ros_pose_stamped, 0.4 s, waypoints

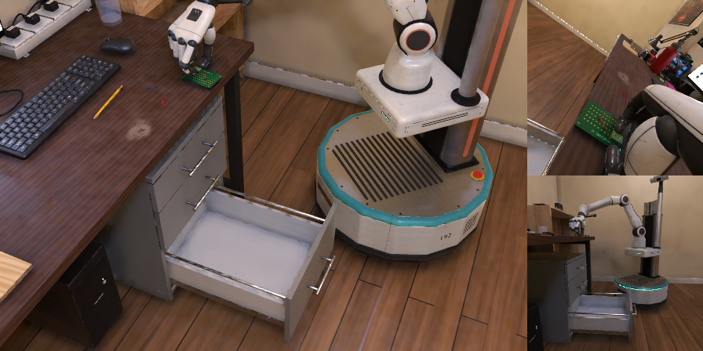R 720 -94 753, 11 10 -99, 77 62 15, 10, tips 24 44 154, 25 88 154, 9 61 101, -14 57 90, -30 56 81. Camera 1042 1329 1722, -25 -68 -69, -94 35 -1
pose: {position: {x: 0.7201, y: -0.0937, z: 0.7531}, orientation: {x: 0.433, y: 0.898, z: 0.069, w: 0.029}}
gripper: {position: 0.0098}
thumb: {thumb_x: 0.0244, thumb_y: 0.0436, thumb_z: 0.1538}
index: {index_x: 0.0255, index_y: 0.0879, index_z: 0.1544}
middle: {middle_x: 0.0090, middle_y: 0.0613, middle_z: 0.1007}
ring: {ring_x: -0.0137, ring_y: 0.0568, ring_z: 0.0899}
little: {little_x: -0.0296, little_y: 0.0559, little_z: 0.0808}

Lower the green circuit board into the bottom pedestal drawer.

pose: {position: {x: 0.7186, y: -0.0947, z: 0.7549}, orientation: {x: 0.432, y: 0.899, z: 0.065, w: 0.027}}
gripper: {position: 0.0000}
thumb: {thumb_x: 0.0251, thumb_y: 0.0475, thumb_z: 0.1529}
index: {index_x: 0.0255, index_y: 0.0829, index_z: 0.1544}
middle: {middle_x: 0.0090, middle_y: 0.0617, middle_z: 0.0936}
ring: {ring_x: -0.0146, ring_y: 0.0580, ring_z: 0.0833}
little: {little_x: -0.0296, little_y: 0.0577, little_z: 0.0753}
